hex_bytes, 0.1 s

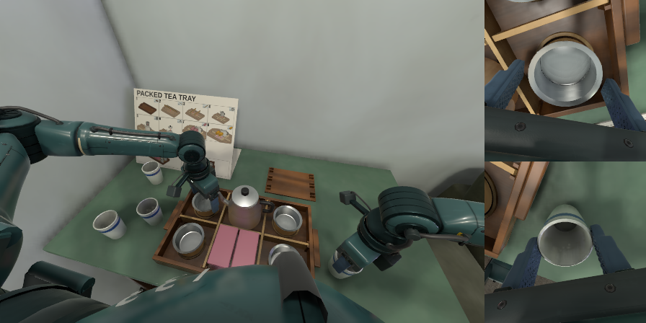R 249 448 141, 0 100 0, 88 0 48, 58. L -118 467 323, 0 100 0, -72 0 69, 92. Base. Camera 528, 0 69 73, 100 0 0

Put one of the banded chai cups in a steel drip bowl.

8317A67078008008008158308DA7918008008002A6800800800
